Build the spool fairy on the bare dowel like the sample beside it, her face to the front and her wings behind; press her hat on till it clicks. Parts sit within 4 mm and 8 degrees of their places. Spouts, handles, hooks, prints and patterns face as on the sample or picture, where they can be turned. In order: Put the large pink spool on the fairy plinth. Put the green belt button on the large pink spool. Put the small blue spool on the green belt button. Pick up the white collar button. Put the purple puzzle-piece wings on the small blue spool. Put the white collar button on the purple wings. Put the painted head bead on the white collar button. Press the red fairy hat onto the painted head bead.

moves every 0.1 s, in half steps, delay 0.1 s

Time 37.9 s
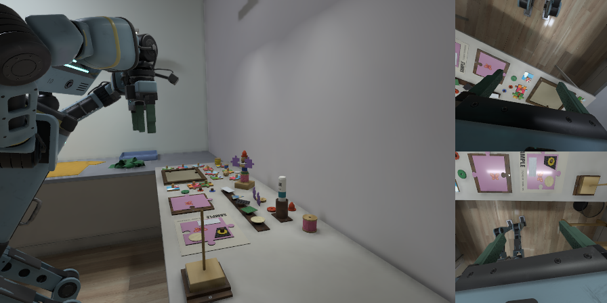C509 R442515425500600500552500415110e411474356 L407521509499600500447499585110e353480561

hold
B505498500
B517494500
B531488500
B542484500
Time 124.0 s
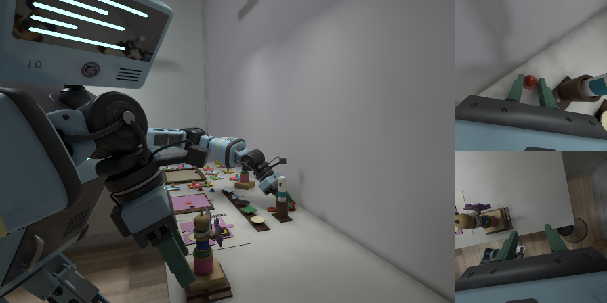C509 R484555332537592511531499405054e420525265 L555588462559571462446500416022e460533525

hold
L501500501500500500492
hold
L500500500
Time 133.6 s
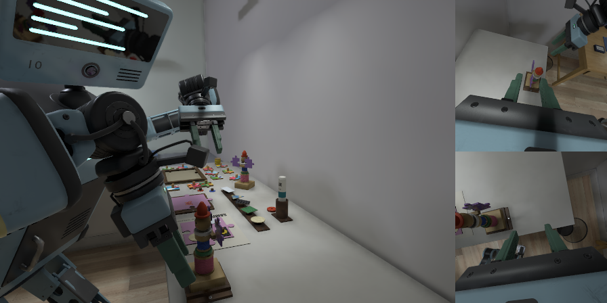C509 R484555332537592511531499405054e420525265 L489525390522569431405500470036e474504503

hold
hold
hold
hold
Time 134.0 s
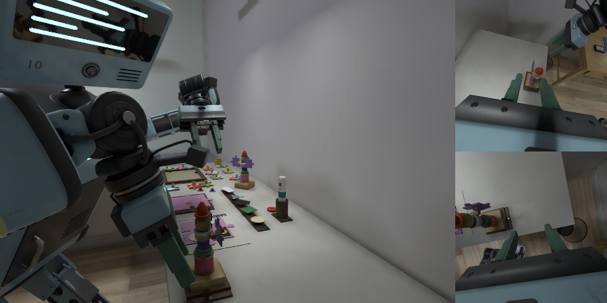C509 R484555332537592511531499405054e420525265 L489525390522569431405500470036e474504503

hold
hold
hold
hold
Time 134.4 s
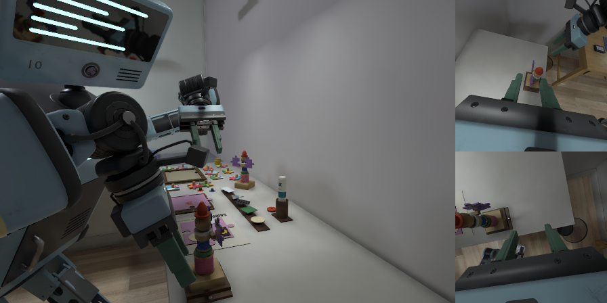C509 R484555332537592511531499405054e420525265 L489525390522569431405500470036e474504503

done
